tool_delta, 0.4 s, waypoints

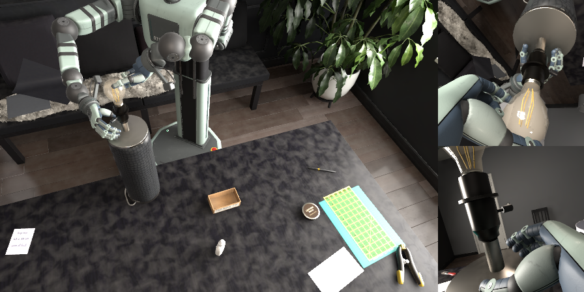R -270 767 624, 93 34 -16, -6 -28 -96, 56, tips 16 6 105, 18 74 106, 3 75 105, -9 76 102. L -244 599 628, -86 26 -44, 11 -74 -66, 41, tips 13 -1 105, 12 -71 106, 5 -37 61, -8 -34 54. Camera 1200, 5 81 59, 100 -7 0

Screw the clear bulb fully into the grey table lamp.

R497499502500500500501t496499500i500500500m500499500r499500500 L505504501520475508485t500496501i501505500m500500495r500500497
